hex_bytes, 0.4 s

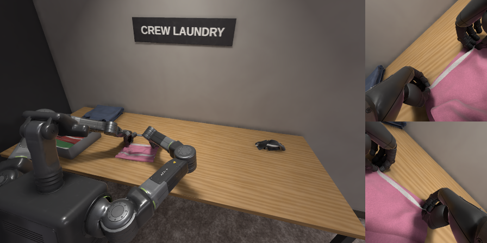R -180 720 894, 0 100 6, 6 -6 100, 3, tips 16 44 120, 20 61 124, 4 63 123, -13 63 122, -27 65 109. L -358 721 930, 2 100 5, -33 6 -94, 0, tips 17 -46 119, 21 -61 123, 4 -62 123, -13 -63 122, -28 -65 110. Base. Camera 733, 1 50 87, 100 -2 0

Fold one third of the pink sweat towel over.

7FD7EE7F67FE80C7FFDE97FE7A681E80D8228118017F68108007D68017FB7D98008078107FD8187EF7FEE517E98868368027C682180080180F8008298007FF824800800800800
